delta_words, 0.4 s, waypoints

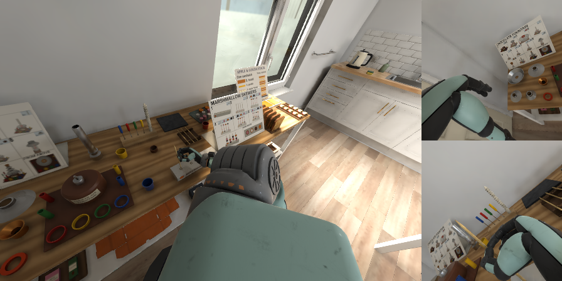R -105 497 400, -92 -2 -40, -40 8 91, 0, tips 15 32 90, 17 43 91, 5 37 56. L -398 99 -112, 0 100 0, 95 0 -30, 81, tips 13 10 103, 18 -89 104, 3 -90 105. Base. Head -73 42. Camera 618, 7 69 72, 100 -10 0

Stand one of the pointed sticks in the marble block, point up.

R left 4 down 4 away 1 tipaway 0t500502499i499498499m500500501 L right 0
